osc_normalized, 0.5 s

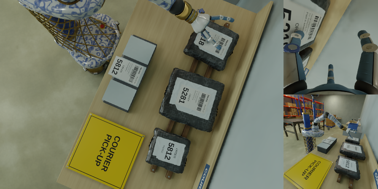R 850 9 1013, 95 -9 -29, 29 -2 96, 142, tips 0 -81 147, 71 41 146, -71 41 146. Base. Camera 646 -496 1962, -3 12 -99, 93 36 1

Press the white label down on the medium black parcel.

[-0.206, 0.020, 0.003, 0.000, 0.000, 0.000, -1.00, 0.000, 0.000, 0.000, 0.000, 0.000, 0.000, 0.000, 0.000, 0.000, 0.000, 0.000, 0.000]
